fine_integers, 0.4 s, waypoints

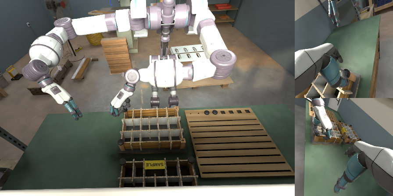R 621 -574 188, 0 -1 -100, 66 75 0, 119, tips 21 -14 152, 30 130 154, 6 130 155. L 579 -315 95, -1 0 -100, -70 71 1, 20, tips 23 -31 129, 25 -88 135, 8 -54 93. Base. Camera 1139 -123 772, -70 -4 -71, 1 100 -6
62085,-57402,18834,11091,29347,-78,11900,2133,-1361,15190,2993,12960,15360,577,13027,15451,57910,-31511,9504,11873,-28990,-69,1999,2303,-3076,12904,2496,-8790,13518,842,-5439,9258,0,0,0

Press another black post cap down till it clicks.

62353,-57560,18659,11099,29369,-62,11900,2124,-1353,15192,2996,12954,15362,572,13022,15453,58148,-31602,7312,11948,-29040,59,2502,2456,-2620,13561,2484,-8782,13522,867,-5438,9275,18,-13,-2
